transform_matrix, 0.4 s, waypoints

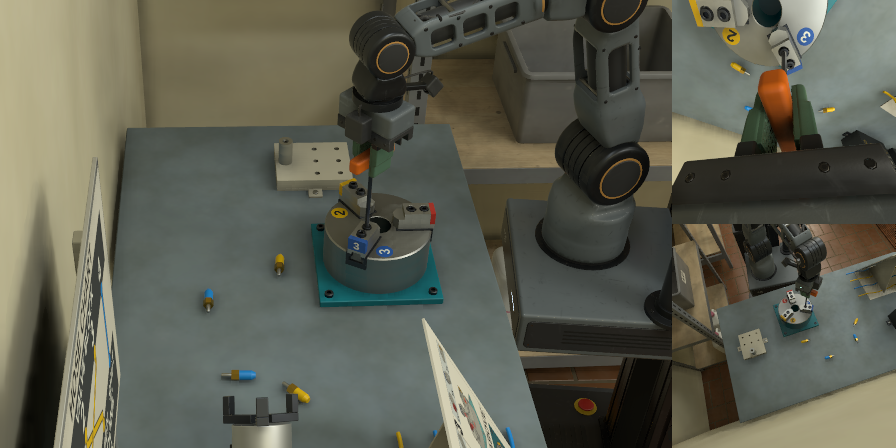R 428 167 235, 0 0 -100, -77 64 0, 17. Base. Camera 469 1470 1162, 0 -78 -63, -100 -4 5
matrix: -0.636 -0.772 0.001 0.428 -0.772 0.636 0.003 0.167 -0.003 0.001 -1.000 0.235; gripper: 0.017
base: 0.000 0.000 0.000

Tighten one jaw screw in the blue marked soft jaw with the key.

matrix: -0.148 -0.989 -0.001 0.428 -0.989 0.148 0.002 0.168 -0.002 0.001 -1.000 0.240; gripper: 0.000
